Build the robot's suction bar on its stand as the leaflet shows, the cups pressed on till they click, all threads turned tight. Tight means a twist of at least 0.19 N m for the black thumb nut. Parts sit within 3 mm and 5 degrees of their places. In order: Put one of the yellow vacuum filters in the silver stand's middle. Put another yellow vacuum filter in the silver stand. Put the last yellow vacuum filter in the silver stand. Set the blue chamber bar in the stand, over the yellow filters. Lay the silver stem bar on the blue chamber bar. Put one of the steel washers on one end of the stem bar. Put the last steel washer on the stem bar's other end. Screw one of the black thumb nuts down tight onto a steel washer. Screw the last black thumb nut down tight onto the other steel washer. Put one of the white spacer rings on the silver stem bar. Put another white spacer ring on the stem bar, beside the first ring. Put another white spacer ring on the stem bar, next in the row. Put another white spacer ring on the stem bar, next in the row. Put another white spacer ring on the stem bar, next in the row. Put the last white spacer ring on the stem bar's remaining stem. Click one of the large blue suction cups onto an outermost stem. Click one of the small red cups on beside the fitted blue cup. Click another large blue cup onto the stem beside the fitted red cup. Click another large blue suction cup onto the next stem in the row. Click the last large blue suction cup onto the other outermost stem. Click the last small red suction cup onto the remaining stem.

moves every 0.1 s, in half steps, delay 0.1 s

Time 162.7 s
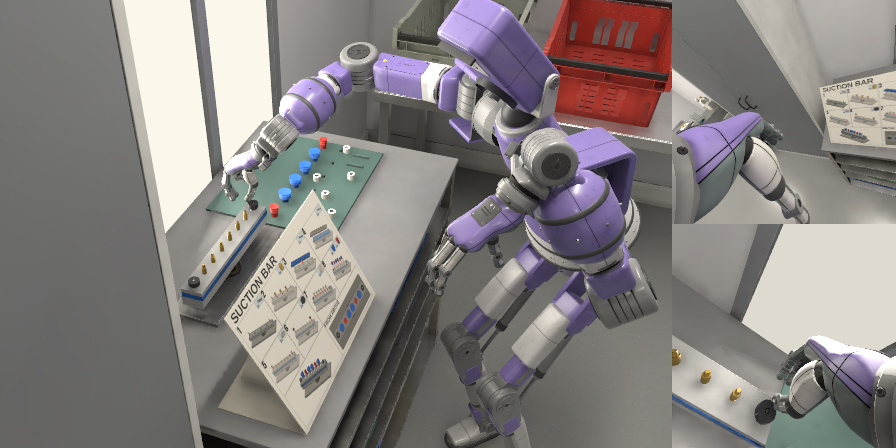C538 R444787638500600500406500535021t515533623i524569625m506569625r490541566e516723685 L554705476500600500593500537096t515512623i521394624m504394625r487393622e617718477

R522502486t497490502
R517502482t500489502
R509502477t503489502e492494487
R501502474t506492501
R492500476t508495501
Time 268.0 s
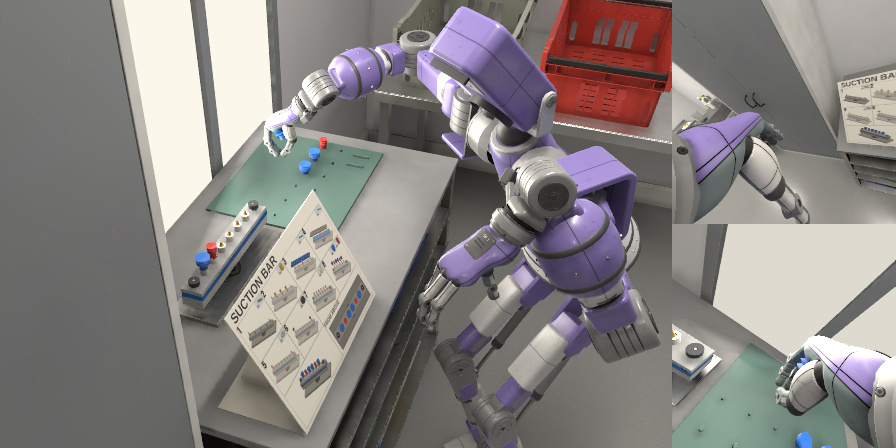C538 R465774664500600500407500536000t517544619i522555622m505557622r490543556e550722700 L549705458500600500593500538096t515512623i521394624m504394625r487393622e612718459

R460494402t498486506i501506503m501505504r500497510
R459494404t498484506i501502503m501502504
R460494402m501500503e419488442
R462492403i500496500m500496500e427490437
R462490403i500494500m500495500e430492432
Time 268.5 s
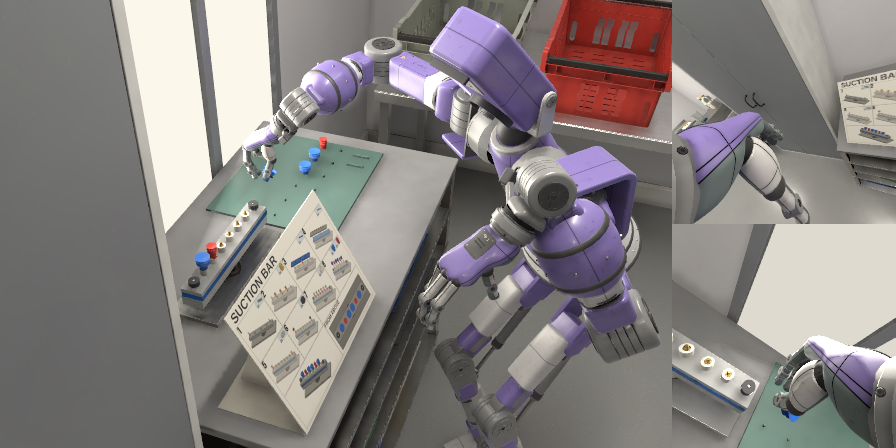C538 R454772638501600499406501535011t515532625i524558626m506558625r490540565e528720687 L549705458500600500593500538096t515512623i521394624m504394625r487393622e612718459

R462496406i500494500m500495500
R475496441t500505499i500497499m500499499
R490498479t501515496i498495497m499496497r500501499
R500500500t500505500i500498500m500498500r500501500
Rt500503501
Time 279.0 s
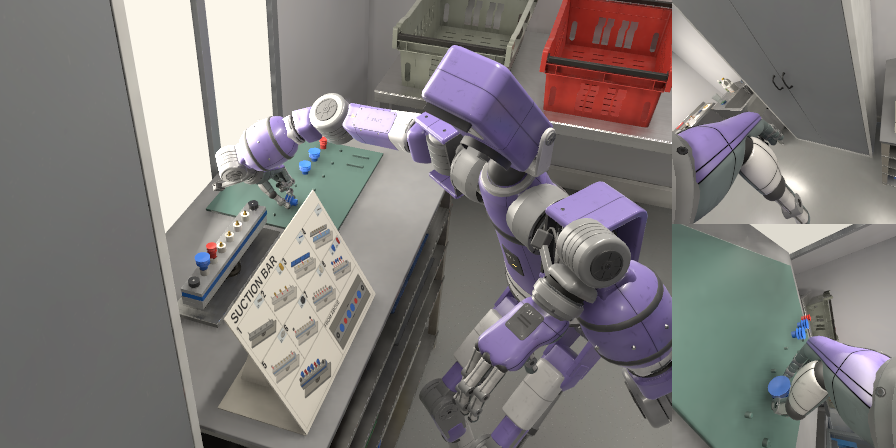C538 R469808662559579485524500597014t515527624i515568625m507544567r490541559e501733638 L558705420500600500586500551096t515512623i521394624m504394625r487393622e620718430

R482450502
R479448499500500503500
R490466496503498514500m500501498r500501499
R503488497504496525500
R510498498503496532500
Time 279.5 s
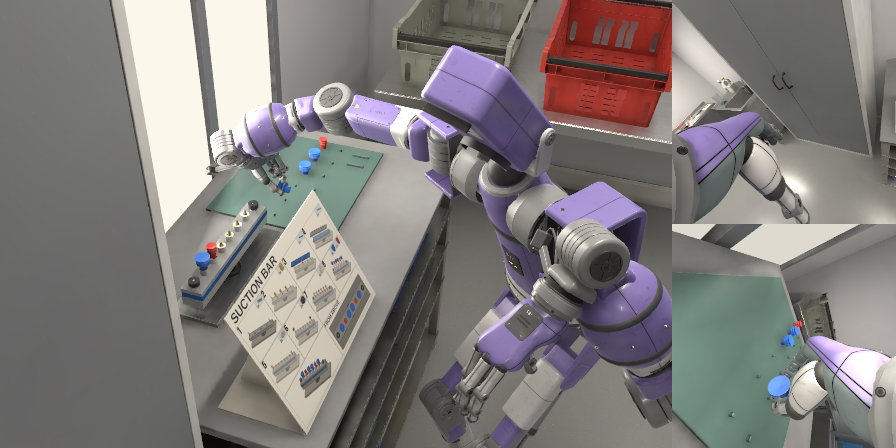C538 R466797662553584487523500597014t515527624i515568625m507544564r490542556e503728641 L557705420500600500586500551096t515512623i521394624m504394625r487393622e620718430

R511498497503496535500
R510498495503494535500
R510498495503494535500
R510500495503496535500
R510500495503496535500e558502534 Le499500501
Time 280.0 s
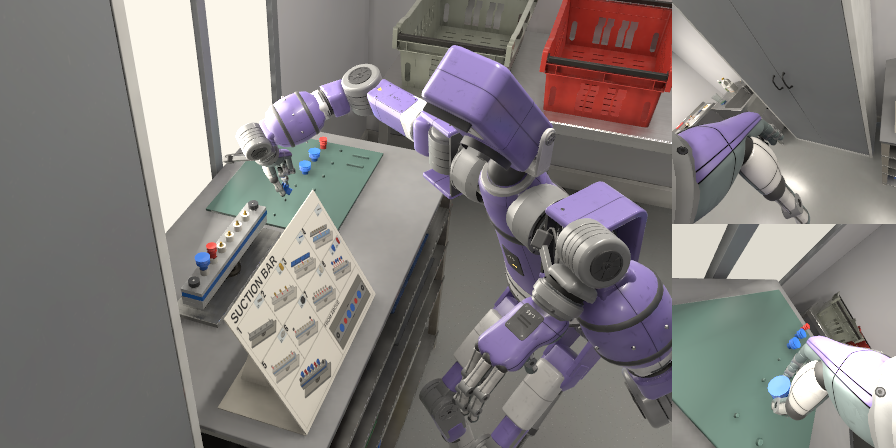C538 R467797661524597492517504599014t515527624i515568625m507545563r490543556e518723656 L558705420500600500586500551096t515512623i521394624m504394625r487393622e620718430

R510500495503496535500e556504530
R511500497504494534500e558504529 Le499500501
R511500497504494534500
R510502495503496535500
R511502497503496535500
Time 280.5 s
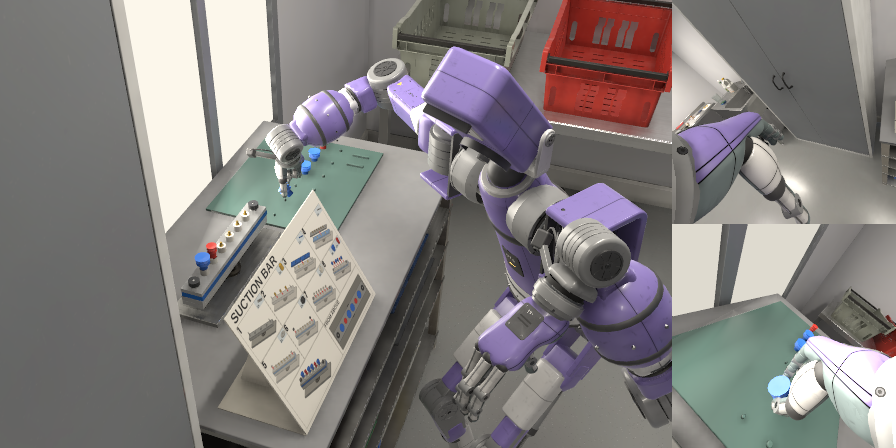C538 R468797660492600496511505599014t515527624i515568625m507545563r490543556e533723663 L558705420500600500586500550096t515512623i521394624m504394625r487393622e620718430

R511502497503494535500
R510502498504494534500
R510504495504496534500e546506512
R510504495503496535500e541506508
R508504497503494535500e541502508
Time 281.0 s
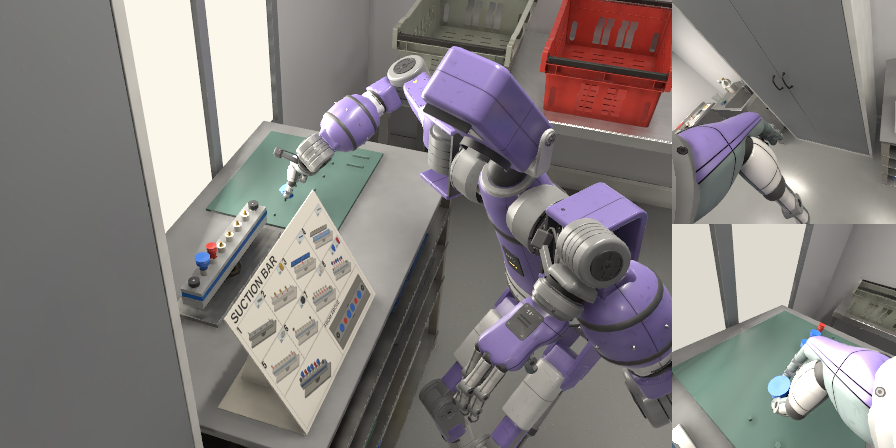C538 R470798659461592499505504600014t515527624i515568625m507545563r490543556e546723667 L558705420500600500586500551096t515512623i521394624m504394625r487393622e620718430

R510504498504494537500e540504507
R511502497504494537500
R510504495503494535500
R508506497503496532500e537530501 Le499500501
R504516498501498520500e527540497
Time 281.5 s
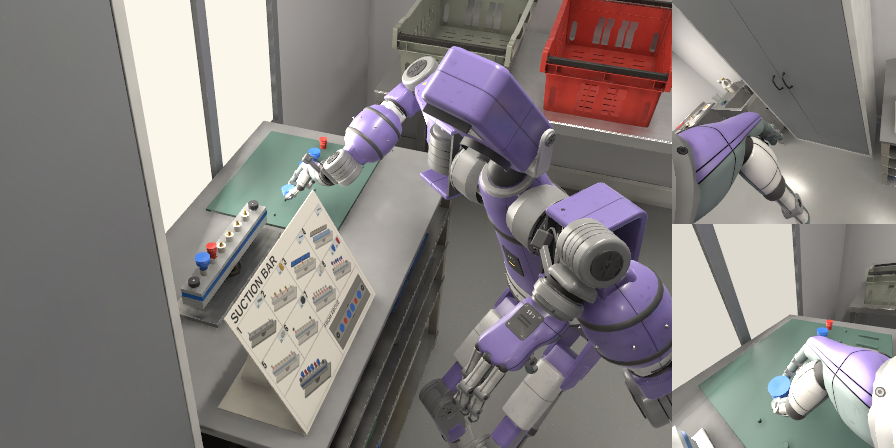C538 R471798658434575499499501600014t515527624i515568625m507545563r490543556e556725669 L558705420500600500586500551096t515512623i521394624m504394625r487393622e620718430

R501528499e511534497
R500532500e506530497
R500526500e501526496
R501520501e500516497
R500514500e501512499
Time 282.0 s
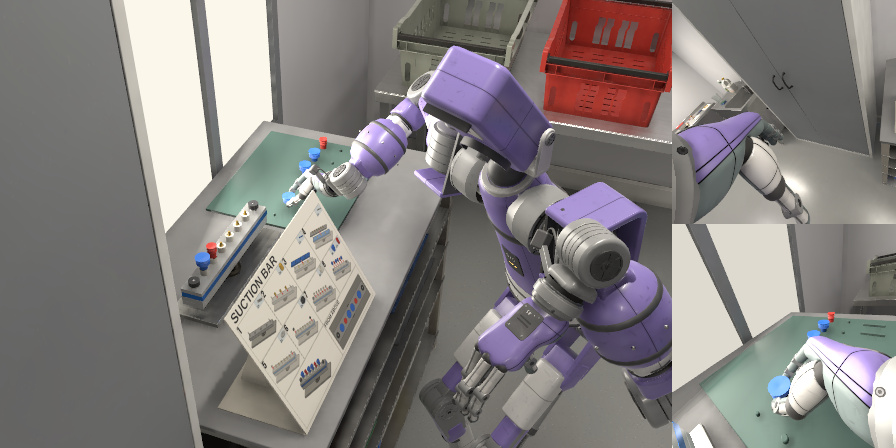C538 R471804658429571498498500600014t515527624i515568625m507545563r490543556e559734668 L558705420500600500586500551096t515512623i521394624m504394625r487393622e620718430

R500510500
R500510500
hold
hold
R500500500
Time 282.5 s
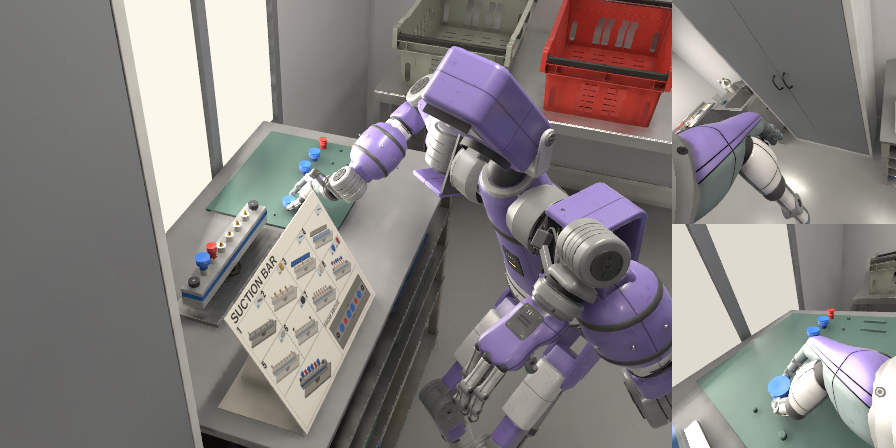C538 R471807658429571498498500600014t515527624i515568625m507545563r490543556e559736668 L558705420500600500586500551096t515512623i521394624m504394625r487393622e620718430

hold
Rt501509498i501491498
Rt500503499i500497499
Rt500499500i500501500
Rt500499500i500501500
Rt500498500i500502500
Rt500498500i500502500
Rt500494500i500505500m500500502r500499502
Rt500494500i500505500m500499506r500499505
Rr500498506
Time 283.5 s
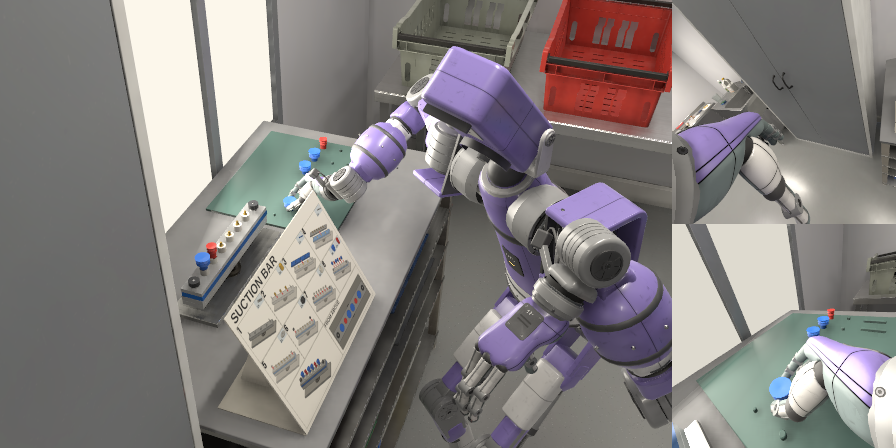C538 R471807658429571498498500600020t515523624i515572625m507545563r490542556e559736668 L558705420500600500586500551096t515512623i521394624m504394625r487393622e620718430

Ri500501500m500500506r500498506
Rm500500505r500499505
Rm500500505
hold
Rr500500501
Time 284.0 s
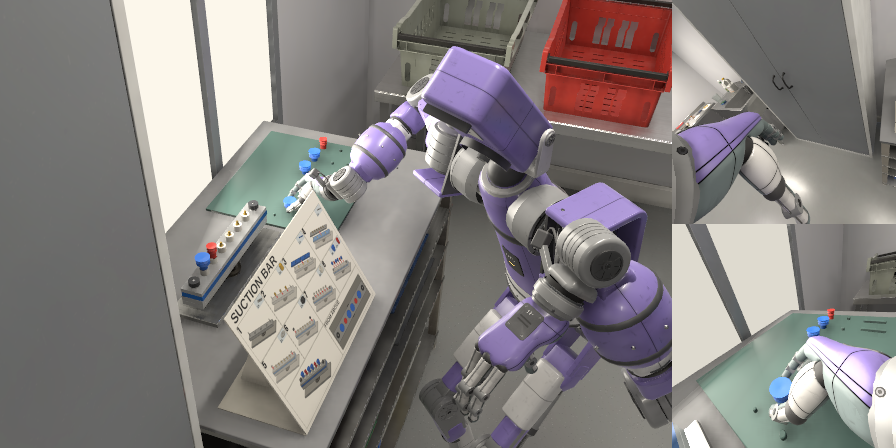C538 R471807658429571498498500600026t514519624i515575625m507544573r490540565e559736668 L558705420500600500586500551096t515512623i521394624m504394625r487393622e620718430

R500496500
R500480500e523508499
R500462500e535514497
R500452500501500501500
R501452499501500499500
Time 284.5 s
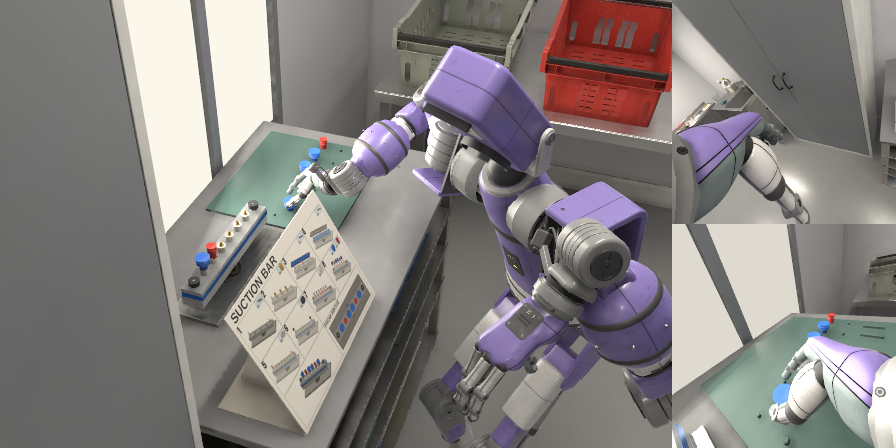C538 R471801658429571499498500600026t514518624i515575625m507544574r490540566e563737667 L558705420500600500586500551096t515512623i521394624m504394625r487393622e620718430

R499464499501500490500
R496476499501500479500
R494484497500500470500
R496486496500500465500
R496484496501500463500
